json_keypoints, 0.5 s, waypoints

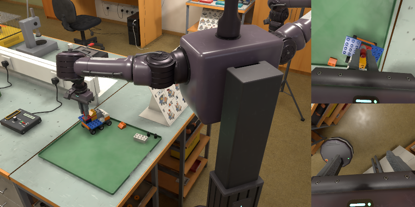R 389 -474 302, 0 0 -100, 0 -100 0, 110. L 483 472 129, 1 0 -100, 76 64 1, 14. Base. Camera -724 498 970, 78 -25 -57, -32 -95 -3
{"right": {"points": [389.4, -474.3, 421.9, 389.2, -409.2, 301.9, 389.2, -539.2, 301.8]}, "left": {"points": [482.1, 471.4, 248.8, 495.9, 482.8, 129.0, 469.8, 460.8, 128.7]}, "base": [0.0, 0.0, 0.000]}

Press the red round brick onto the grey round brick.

{"right": {"points": [389.5, -474.4, 421.8, 389.1, -409.3, 301.8, 389.1, -539.3, 301.7]}, "left": {"points": [481.5, 471.5, 244.0, 490.1, 478.5, 124.1, 474.6, 465.5, 123.9]}, "base": [-0.1, 0.1, 0.000]}
